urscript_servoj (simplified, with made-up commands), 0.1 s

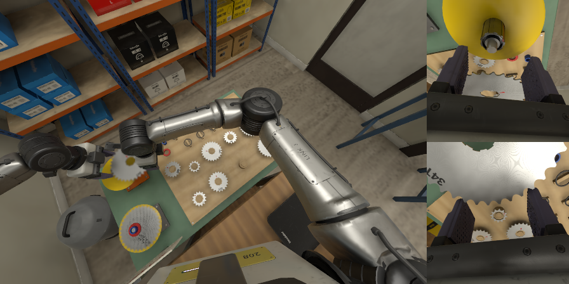R joints 79 -5 -90 93 78 -82 9, 390 181 183, 0 16 -99, 100 -1 0, 69. L joints 103 75 -117 125 91 -69 -43, 392 340 184, -1 -16 -99, 100 -2 0, 70. Torso joints 392. Base. Camera 215 -11 687, 35 -7 -93, -19 -98 0
right: servoj([1.3818, -0.0805, -1.5731, 1.6296, 1.3618, -1.4392, 0.1492])
right: rq_move(67)
left: servoj([1.8002, 1.3068, -2.0457, 2.1738, 1.5943, -1.2085, -0.7578])
left: rq_move(64)
set_torso([0.392])
set_base([0.000, 0.000, 0.0000])

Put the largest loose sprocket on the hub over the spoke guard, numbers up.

right: servoj([1.3877, -0.2232, -1.5721, 1.4717, 1.3568, -1.4207, 0.1787])
right: rq_move(69)
left: servoj([1.8183, 1.3984, -2.0417, 2.0989, 1.6393, -1.2510, -0.9710])
left: rq_move(67)
set_base([0.000, 0.000, 0.0002])
